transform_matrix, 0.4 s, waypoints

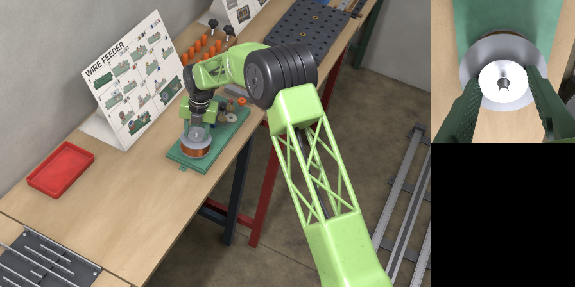R 999 -123 89, 0 0 -100, -66 -75 0, 52. Base. Camera -18 574 1352, 55 -42 -72, -53 -85 9
matrix: 0.751 -0.660 -0.001 0.999 -0.660 -0.751 -0.002 -0.123 0.001 0.002 -1.000 0.089; gripper: 0.052
base: 0.000 0.000 0.000

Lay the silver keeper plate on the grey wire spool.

matrix: 0.751 -0.660 -0.001 0.999 -0.660 -0.751 -0.002 -0.123 0.001 0.002 -1.000 0.087; gripper: 0.067
